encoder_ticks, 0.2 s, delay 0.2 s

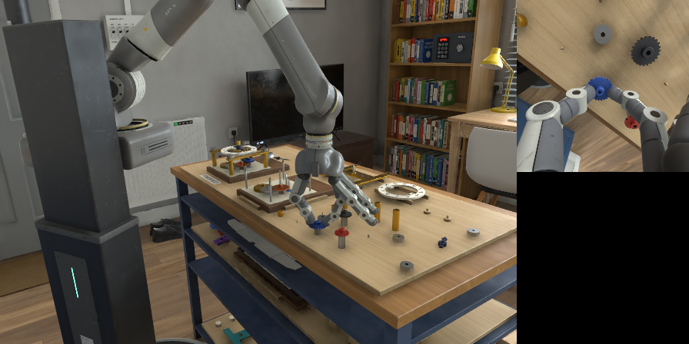R joints 60 41 -22 110 17 39 -31, 166 -499 61, 0 0 -100, 20 -98 0, 18, tips 0 -24 177, 30 125 157, 0 18 179, -30 123 159. Torso joints 834. Base. Camera -692 -810 461, 84 46 -30, 47 -88 -5
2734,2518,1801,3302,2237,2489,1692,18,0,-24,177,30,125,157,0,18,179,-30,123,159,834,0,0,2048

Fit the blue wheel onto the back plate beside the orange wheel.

2725,2502,1792,3307,2227,2502,1698,3,0,-8,170,30,115,165,0,-6,168,-30,113,166,834,0,0,2048
